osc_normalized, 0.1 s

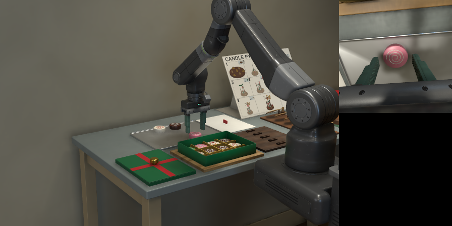R 653 73 43, 0 0 -100, -13 99 0, 62. Base. Camera -1036 982 685, 87 -41 -29, -43 -90 -1

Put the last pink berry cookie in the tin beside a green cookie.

[0.000, 0.001, -0.028, 0.000, 0.000, 0.000, -0.12, 0.000, 0.000, 0.000]
